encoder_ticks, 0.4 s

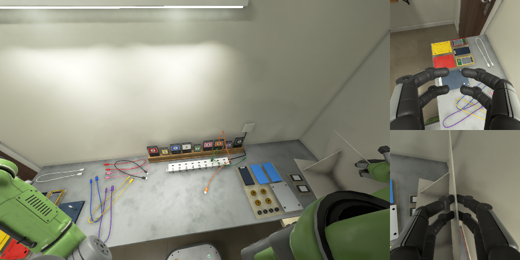R joints 80 -5 85 37 54 -92 46, 286 -767 316, 52 -52 -68, -24 -85 47, 0, tips 19 -6 145, 18 6 146, -18 5 146, -18 -7 146. L joints 45 -18 74 83 115 128 -116, 357 590 329, 16 62 -77, 97 -26 0, 20, tips 18 18 131, 18 -18 130, -18 -18 130, -18 18 130. Torso joints 802. Base. Camera 113 -13 803, 71 -11 -69, -15 -99 0
2963,1989,3018,2474,2657,998,2572,0,19,-6,145,18,6,146,-18,5,146,-18,-7,146,2563,1840,2891,2995,3355,3507,724,20,18,18,131,18,-18,130,-18,-18,130,-18,18,130,802,0,0,2048

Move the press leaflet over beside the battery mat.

2907,2269,2818,2325,2671,1052,2477,0,18,21,127,18,-37,112,-18,-36,113,-18,34,113,2564,1841,2890,2995,3356,3505,724,20,18,18,131,18,-18,131,-18,-18,131,-18,18,131,803,0,0,2048
